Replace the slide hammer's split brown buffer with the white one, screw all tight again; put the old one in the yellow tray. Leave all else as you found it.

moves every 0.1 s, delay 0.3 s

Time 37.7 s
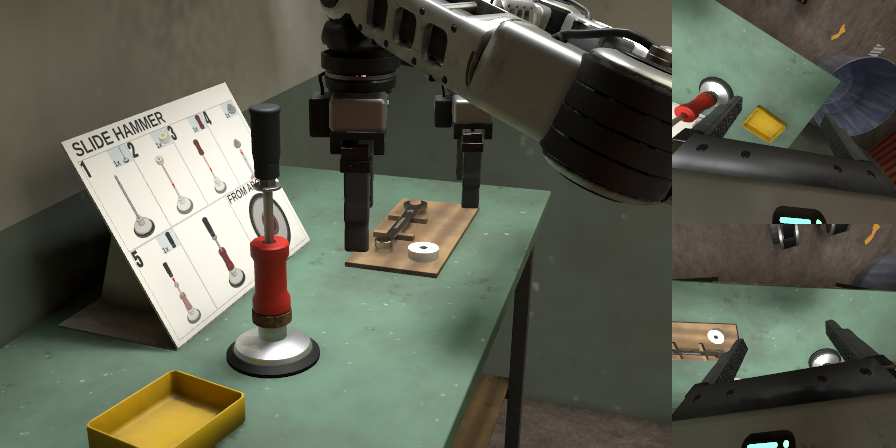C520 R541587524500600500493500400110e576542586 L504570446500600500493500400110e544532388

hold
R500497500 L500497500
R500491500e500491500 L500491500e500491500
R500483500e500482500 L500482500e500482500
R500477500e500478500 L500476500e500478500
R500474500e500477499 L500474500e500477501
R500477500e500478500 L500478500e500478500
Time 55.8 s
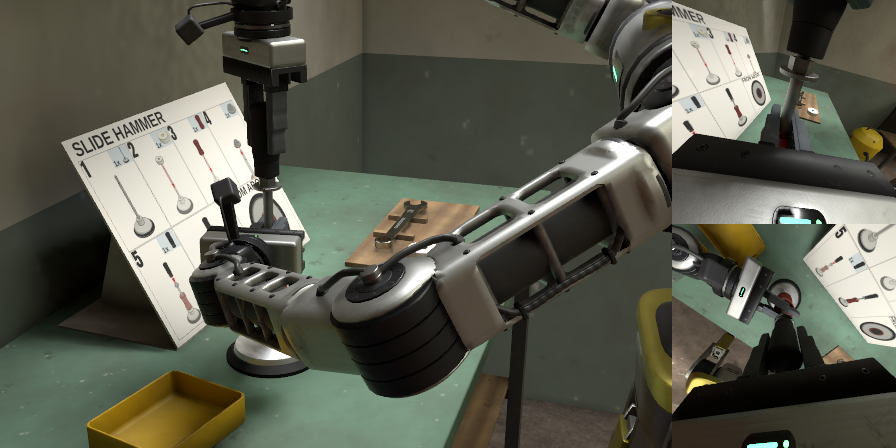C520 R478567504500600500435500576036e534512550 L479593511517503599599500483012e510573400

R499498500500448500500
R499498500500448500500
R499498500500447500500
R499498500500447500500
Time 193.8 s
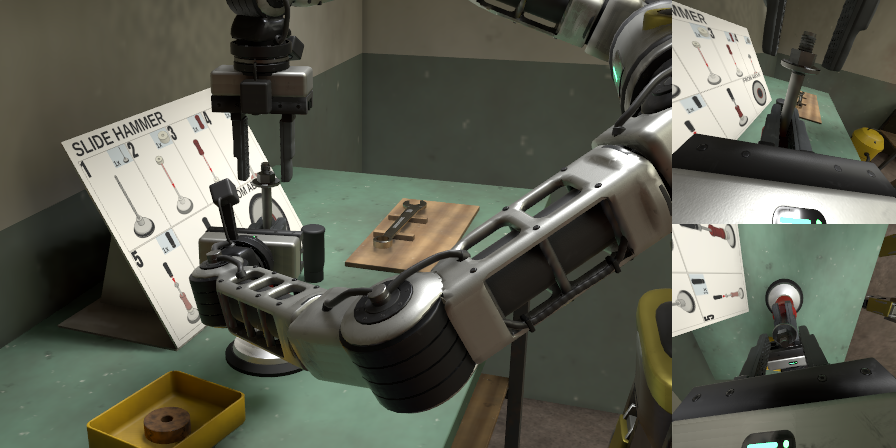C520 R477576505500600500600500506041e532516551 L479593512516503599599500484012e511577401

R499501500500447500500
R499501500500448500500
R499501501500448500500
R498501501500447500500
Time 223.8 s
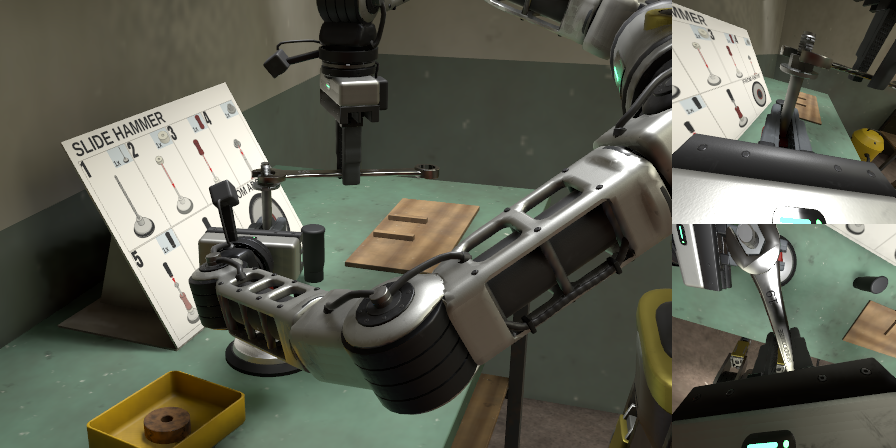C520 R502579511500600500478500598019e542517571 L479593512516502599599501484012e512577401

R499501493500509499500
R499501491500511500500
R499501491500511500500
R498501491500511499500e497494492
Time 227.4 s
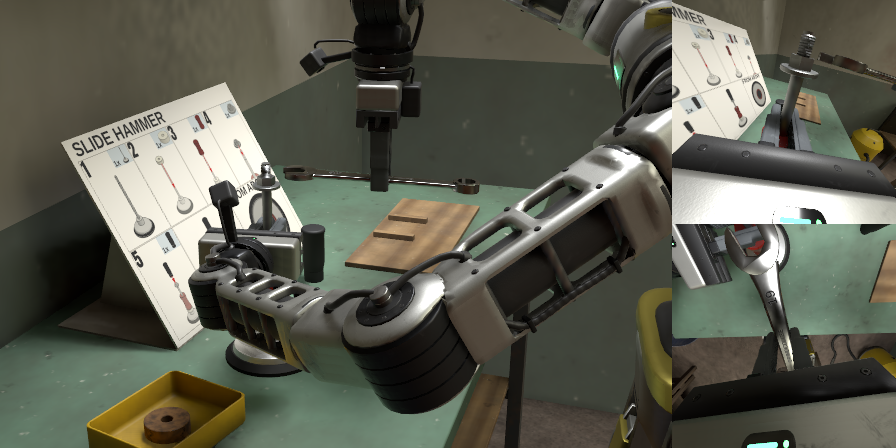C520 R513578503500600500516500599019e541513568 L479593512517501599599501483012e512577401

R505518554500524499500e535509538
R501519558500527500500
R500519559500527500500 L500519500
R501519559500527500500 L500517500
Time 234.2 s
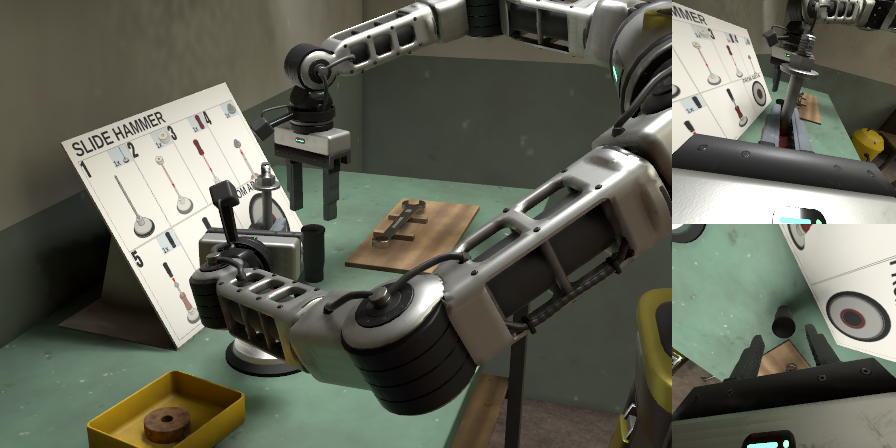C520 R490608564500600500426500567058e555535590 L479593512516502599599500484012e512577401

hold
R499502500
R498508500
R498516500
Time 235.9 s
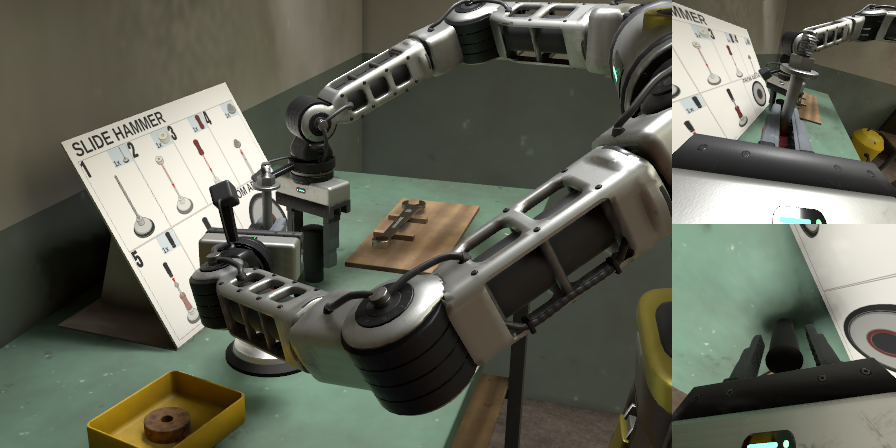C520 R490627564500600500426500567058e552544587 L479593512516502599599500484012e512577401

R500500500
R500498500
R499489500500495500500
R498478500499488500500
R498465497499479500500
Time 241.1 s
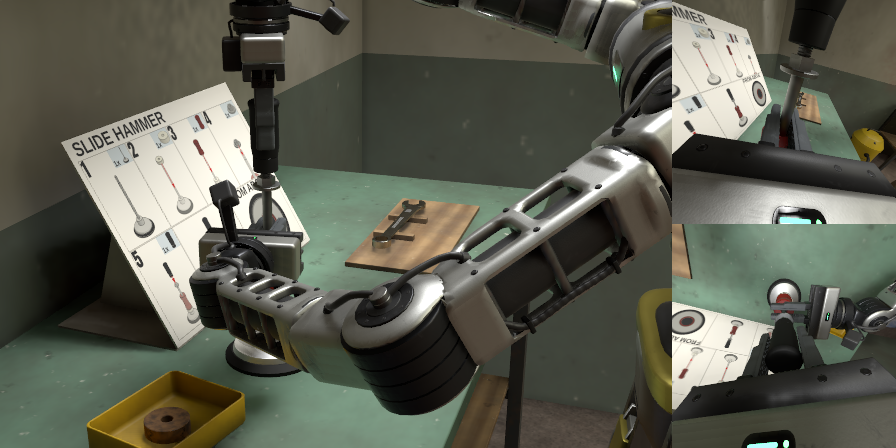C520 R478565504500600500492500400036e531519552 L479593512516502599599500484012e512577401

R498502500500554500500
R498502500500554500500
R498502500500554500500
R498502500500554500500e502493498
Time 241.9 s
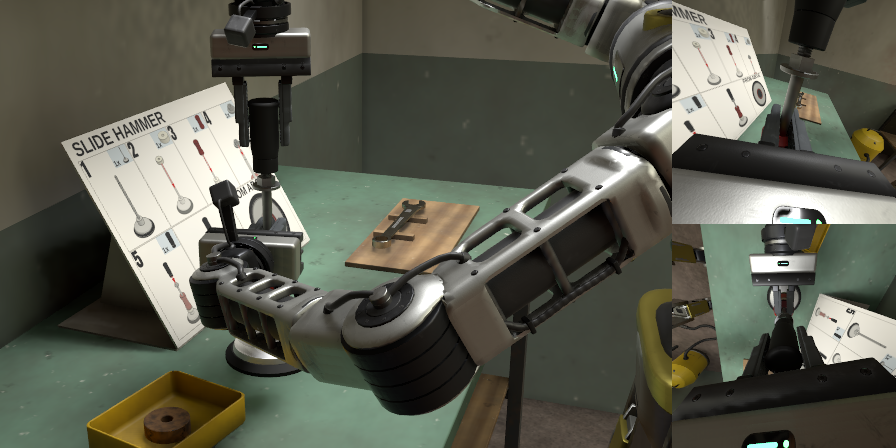C520 R478565504500600500401500516036e533514550 L479593512516502599599500484012e512577401

R498502501500554500500e503491497
R498502501500554500500
R498502501500554500500
R498502501500554500500
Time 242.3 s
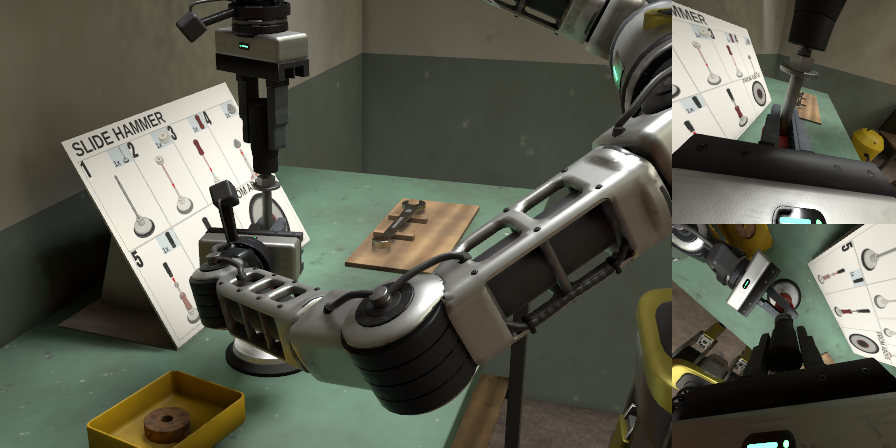C520 R478565504500600500446500584036e534511549 L479593512516502599599500484012e512577401

R498502501500554500500
R499502501500554500500
R499502501500555500500e504490495
R499502501500555500500
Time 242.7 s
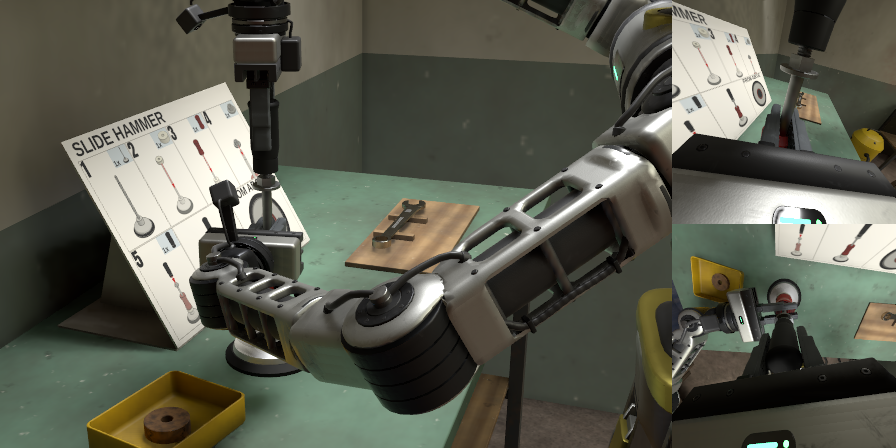C520 R478566504500600500525500597036e535508548 L479593512516502599599500484012e512577401

R499502501500554500500
R499502501500554500500
R499502501500554500500
R499502500500554500500
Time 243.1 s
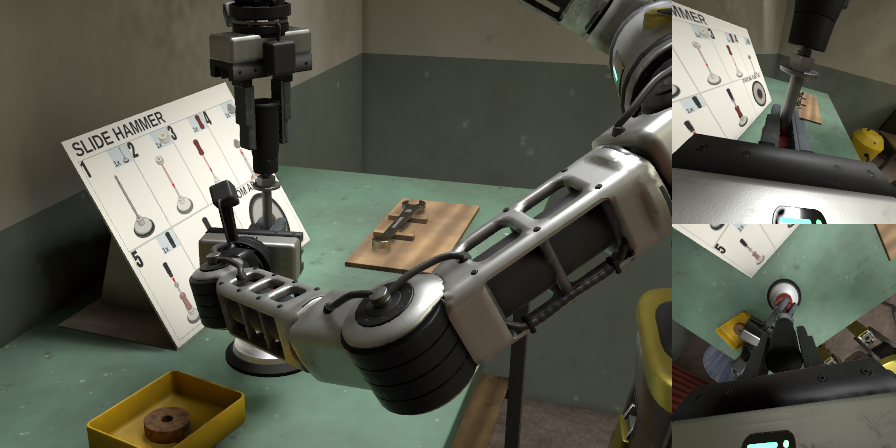C520 R478566505500600500589500546036e537504545 L479593512516502599599500484012e512577401

R499502500500550500500e505490490
R499502500500531500500
R499502500500511500500
hold
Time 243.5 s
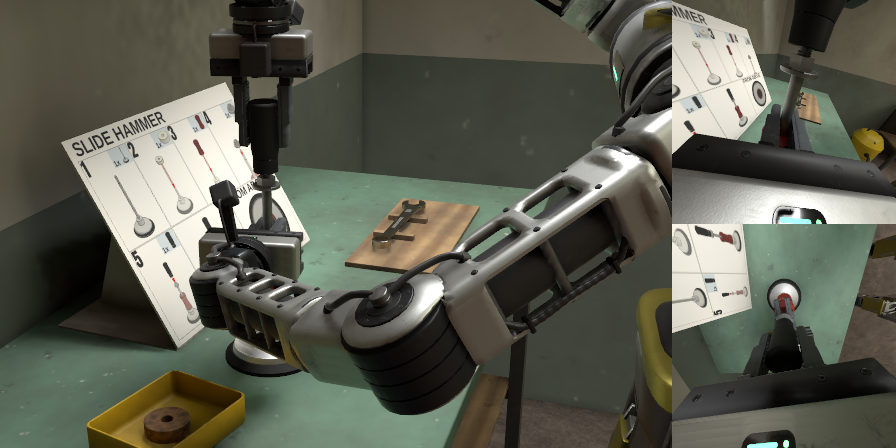C520 R478566505500600500597500476036e538501543 L479593512516502599599500484012e512577401

hold
R499502500500499500511
hold
hold
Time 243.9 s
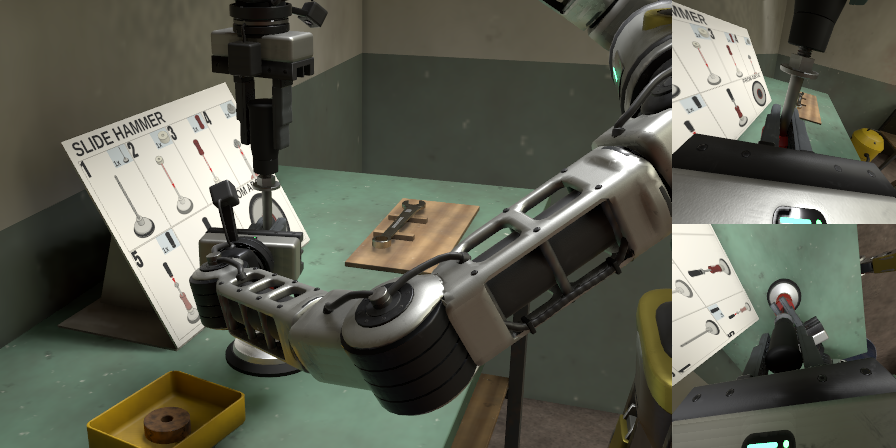C520 R478566505500600500586500450036e539499541 L479593512516502599599500484012e512577401

hold
R499501501500496500500
R499501501500478500500
R498500500500459500500
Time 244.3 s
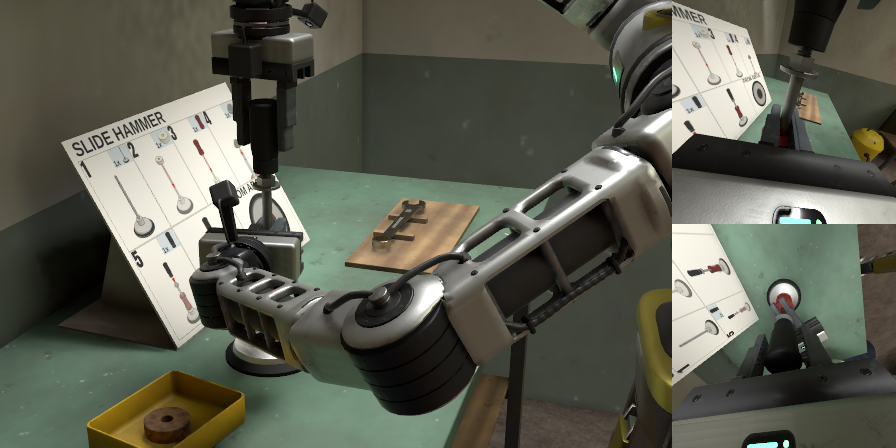C520 R478566504500600500587500450047e539499541 L479593512516502599599500484012e512577401

R498500500500451500500
R498500501500450500500
R498500501500450500500
R499501501500450500500
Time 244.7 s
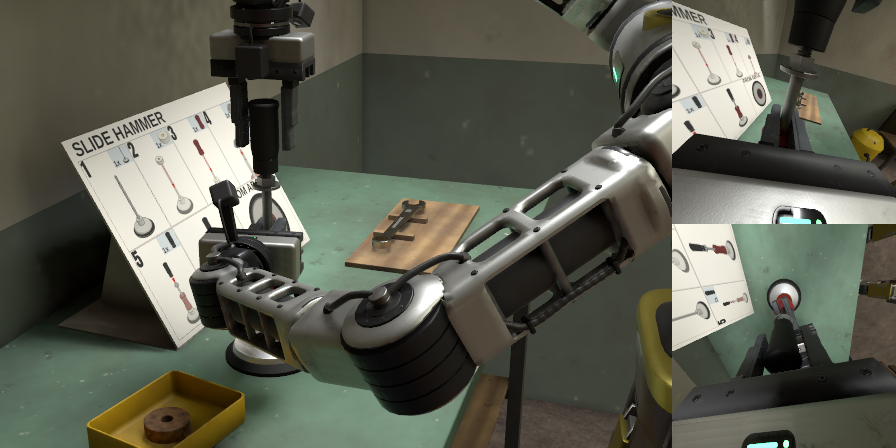C520 R478566504500600500598500481047e538501543 L479593512516502599599500484012e512577401

R499501500500449500500
R499501500500449500500
R498501501500450500500
R499501501500450500500e498505502
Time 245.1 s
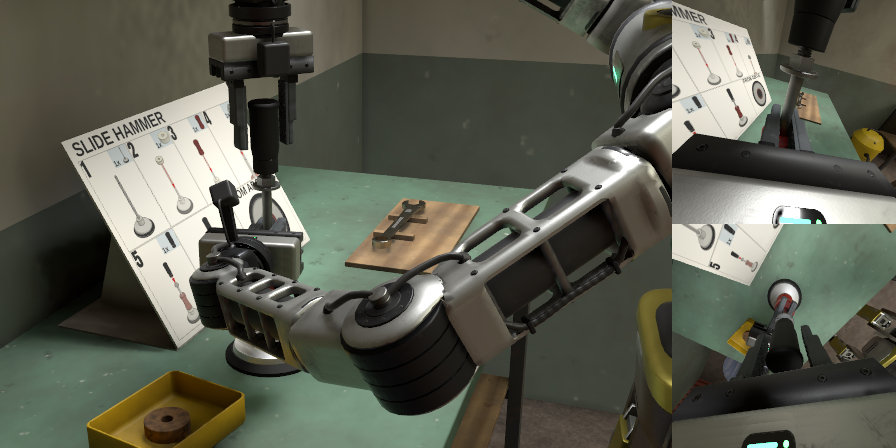C520 R478566505500600500578500563047e536506547 L479593512516502599599500484012e512577401

R499501500500450500500
R499501500500449500500
R499501501500449500500
R499501501500450500500
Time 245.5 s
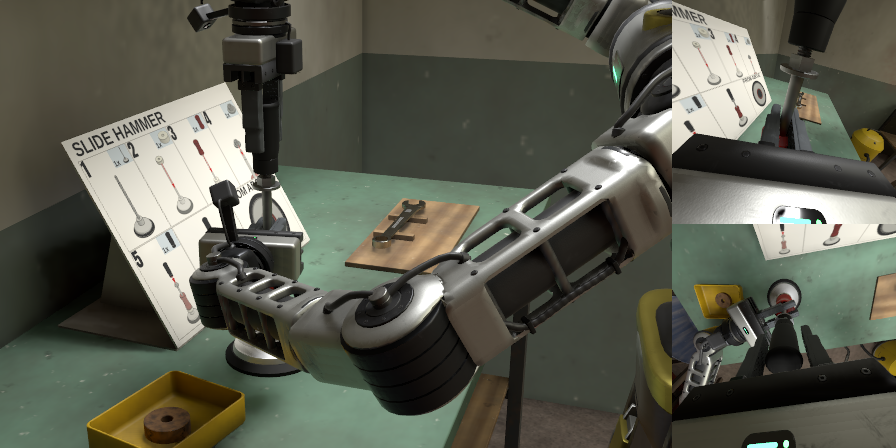C520 R478566504500600500512500599047e535509548 L479593512516502599599500484012e512577401

R499501500500450500500
R498501500500449500500
R498501501500449500500
R499501501500450500500e499503502
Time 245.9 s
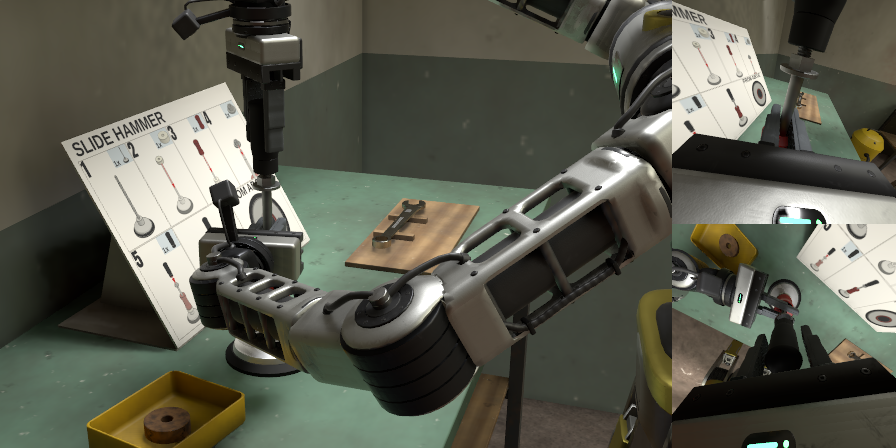C520 R478566505500600500439500579047e534512550 L479593512516502599599500484012e512577401

R499501501500450500500
R499501500500450500500
R499501501500450500500
R499500500500449500500
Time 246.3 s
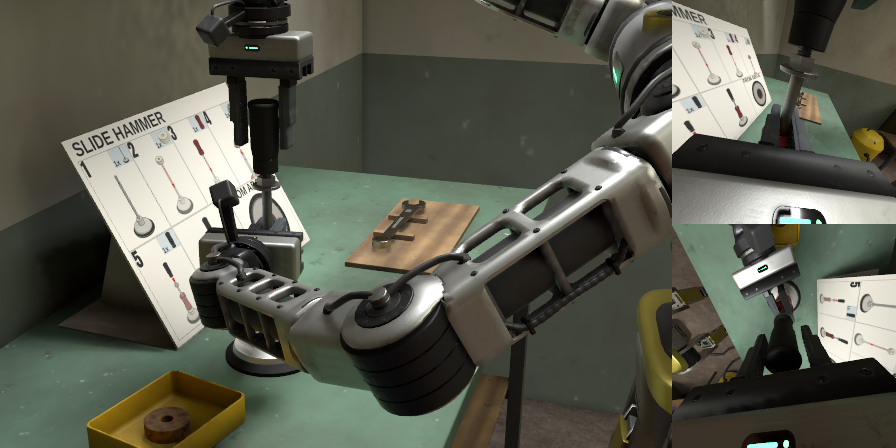C520 R478566505500600500401500514047e533515551 L479593512516502599599500484012e512577401

R499501500500449500500
R499501500501449500500
R498501501501450500500
R498501500500453499500
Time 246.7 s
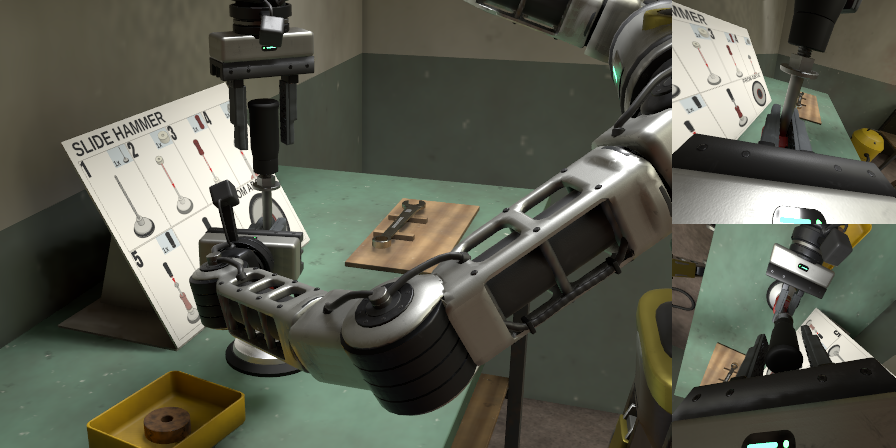C520 R478566504500600500414500448047e532517551 L479593512516502599599500484012e512577401

R499501500500471499500
R499501501500490500500
R499501501
hold
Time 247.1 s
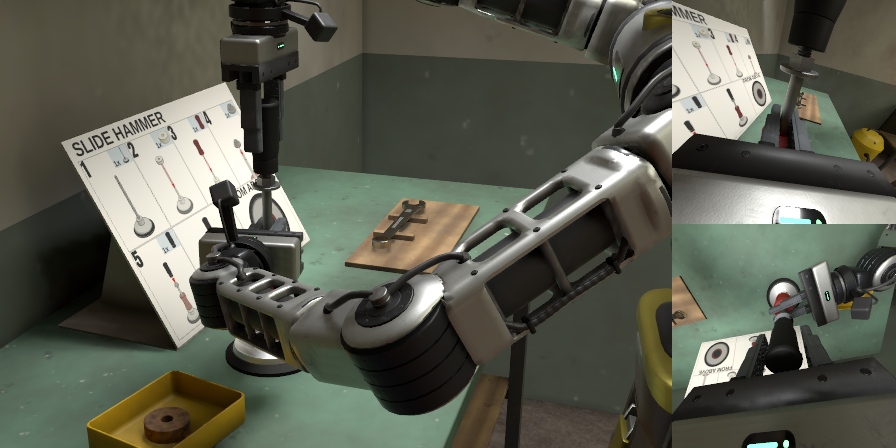C520 R477566504500600500478500402047e531520551 L479593512516502599599500484012e512577401

R499501500500501500478
hold
hold
hold
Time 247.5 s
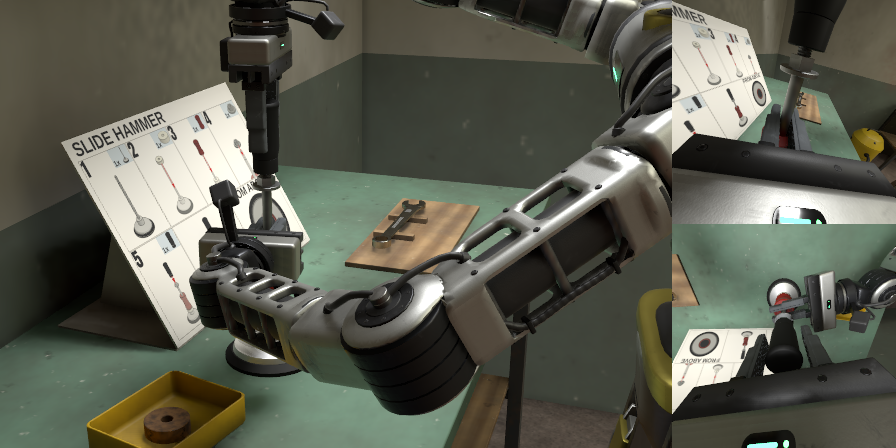C520 R478566504500600500482500402047e531520552 L479593512516502599599500484012e512577401

R499501501500503500500
R499501501500522500500e501495499
R499502500500543500500
R499502500500551500500
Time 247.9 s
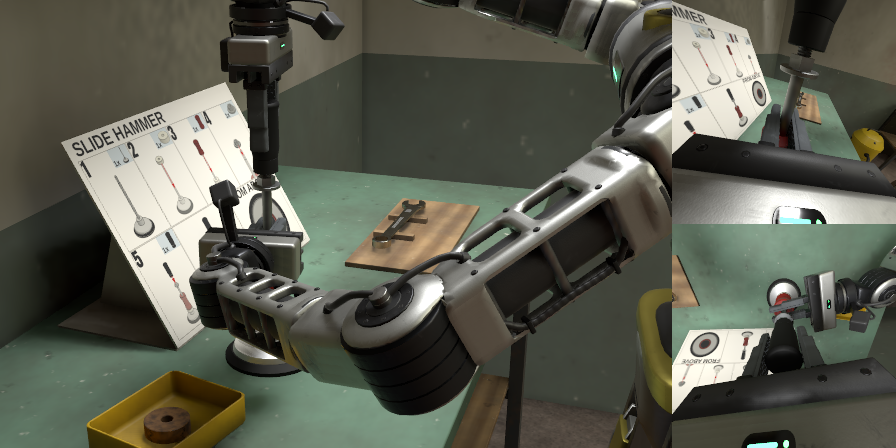C520 R478566504500600500481500402036e531520552 L479593512516502599599500484012e512577401

R498502500500552500500
R499502500500552500500
R499502500499553500500e502492499
R498502500499553500500
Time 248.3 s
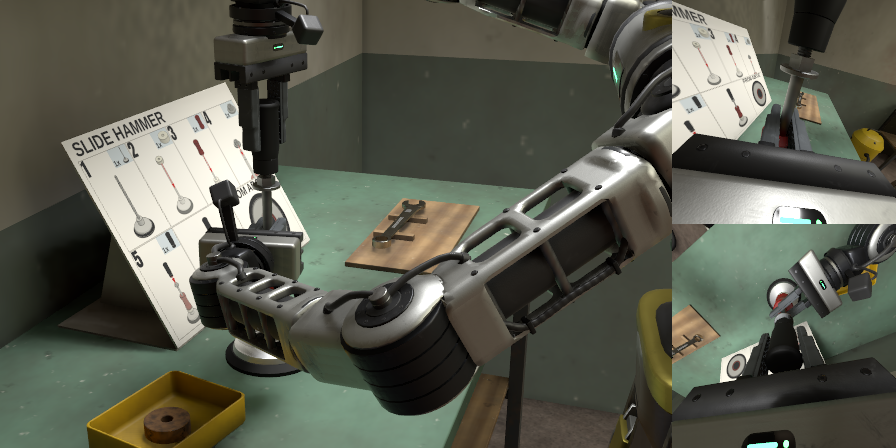C520 R478566504500600501427500432036e532517551 L479593512516502599599500484012e512577401

R498502500500552500500
R498502501500552500500
R498502501500553500500
R498502500500553500500
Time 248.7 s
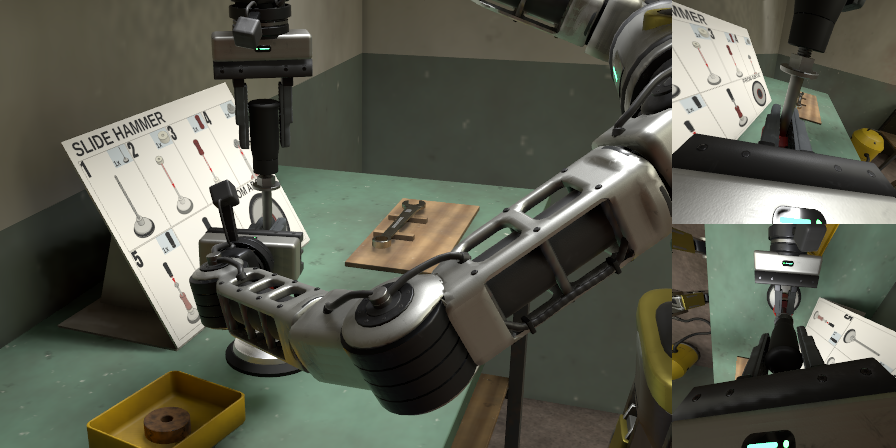C520 R478566504500600500400500496036e533515550 L479593512516502599599500484012e512577401

R498502500500553500500
R498502500500553500500
R498502500500552500500e503491496
R498502500500552500500
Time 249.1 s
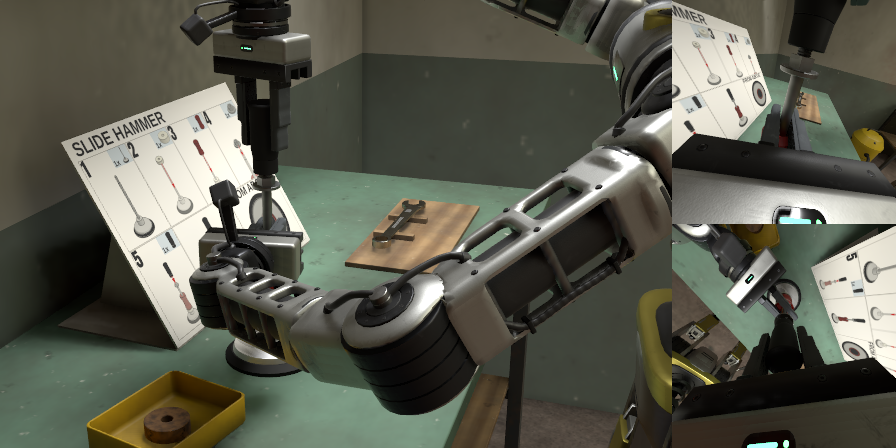C520 R478566504500600500428500569036e533513550 L479593512516502599599500484012e512577401

R498502500500553500500
R498502500500553500500
R498502500500553500500
R498502500500552500500
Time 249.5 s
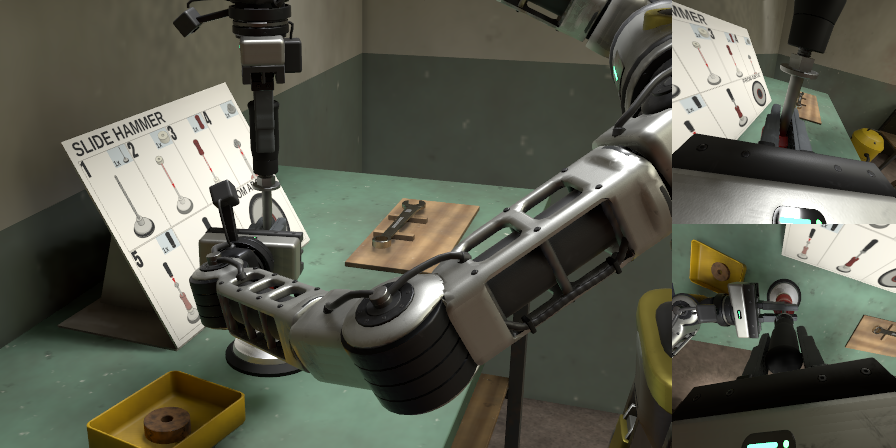C520 R478566504500600500500500600036e534509548 L479593512516502599599500484012e512577401

R498502500500552500500
R498502500499553500500e504490494
R498502500499553500500
R498502500500552500500
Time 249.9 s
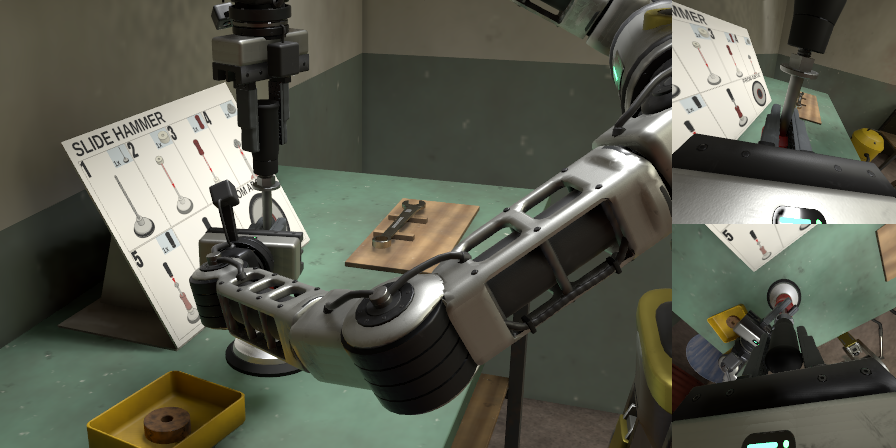C520 R478566504500600500579500562036e536506546 L479593512516502599599500484012e512577401

R498502500500552500500
R498502500500553500500
R498502500500549500500
R498502500500530500500
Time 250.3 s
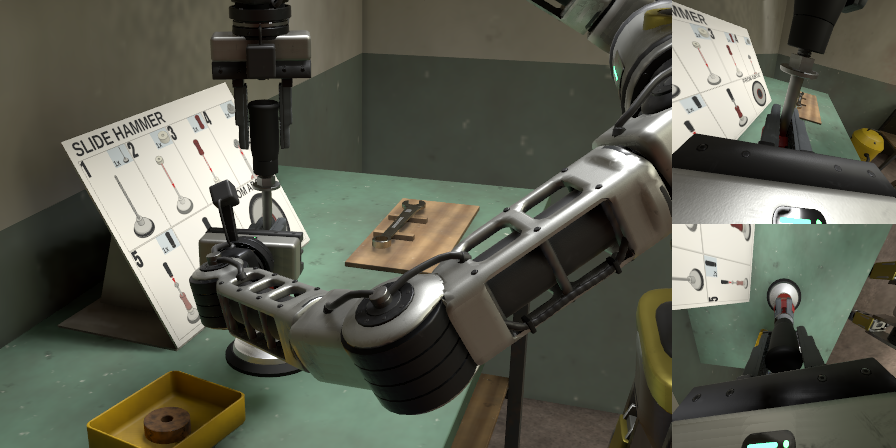C520 R478566504500600500599500486036e537502543 L479593512516502599599500484012e512577401

R498502500500510500500
hold
R499502500500500500500
hold
